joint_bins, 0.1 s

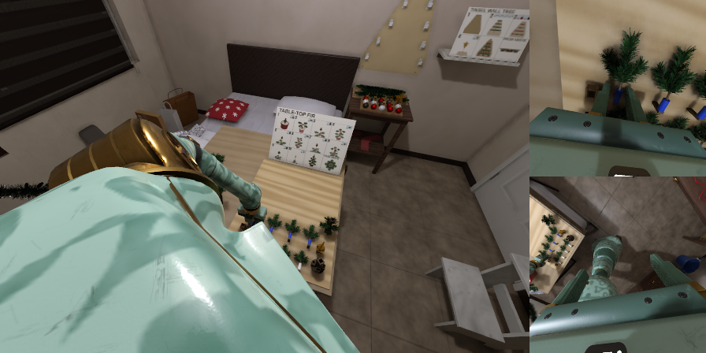R joints 126 54 -94 116 -106 128 -161, 338 -235 650, 0 0 -100, 0 -100 0, 110. L joints 19 58 -74 74 71 -42 74, 250 438 39, 1 -1 -100, 60 -80 1, 28. Torso joints 563. Base. Head 56 49. Camera 60 65 819, 37 55 -75, 83 -56 0

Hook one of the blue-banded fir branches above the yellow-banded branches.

128 128 128 128 128 128 128 255 128 128 128 127 129 128 127 0 128 128 128 128 128 128
